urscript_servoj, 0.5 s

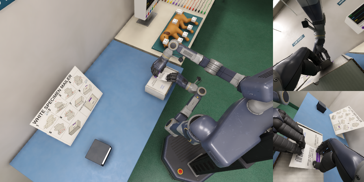R joints -3 72 -44 40 77 -87 -68, 572 60 897, 1 1 -100, -18 98 1, 30, tips 15 23 124, 21 69 125, 4 69 125, -13 70 121, -28 72 109. L joints -14 24 -55 84 -78 -98 80, 502 20 911, 75 43 -50, -44 -23 -87, 0, tips 16 -41 124, 20 -53 124, 5 -53 125, -13 -51 121, -27 -51 109. Torso joints 518. Base. Camera 44 566 1923, 42 -25 -88, -51 -86 0
servoj([-0.0520, 1.2501, -0.7731, 0.7035, 1.3480, -1.5181, -1.1783]) # right
rq_move(174) # right
set_thumb([0.015, 0.023, 0.124]) # right
set_index([0.021, 0.069, 0.125]) # right
set_middle([0.004, 0.069, 0.125]) # right
set_ring([-0.013, 0.070, 0.121]) # right
set_little([-0.028, 0.072, 0.109]) # right
servoj([-0.2499, 0.4220, -0.9676, 1.4586, -1.3673, -1.7107, 1.4020]) # left
rq_move(255) # left
set_thumb([0.016, -0.041, 0.124]) # left
set_index([0.020, -0.053, 0.124]) # left
set_middle([0.005, -0.053, 0.125]) # left
set_ring([-0.013, -0.051, 0.121]) # left
set_little([-0.027, -0.051, 0.109]) # left
set_torso([0.518])
set_base([0.000, 0.000, 0.0000])

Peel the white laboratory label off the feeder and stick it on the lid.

servoj([-0.0543, 1.2388, -0.7768, 0.6879, 1.3435, -1.5108, -1.1924]) # right
rq_move(219) # right
set_thumb([0.016, 0.036, 0.122]) # right
set_index([0.021, 0.063, 0.124]) # right
set_middle([0.004, 0.067, 0.125]) # right
servoj([-0.2472, 0.4271, -0.9647, 1.4651, -1.3634, -1.7063, 1.3924]) # left
set_thumb([0.016, -0.040, 0.124]) # left
set_index([0.020, -0.054, 0.124]) # left
set_middle([0.004, -0.054, 0.124]) # left
set_ring([-0.013, -0.052, 0.121]) # left
set_little([-0.027, -0.052, 0.109]) # left
set_torso([0.517])
set_base([0.000, 0.000, 0.0002])
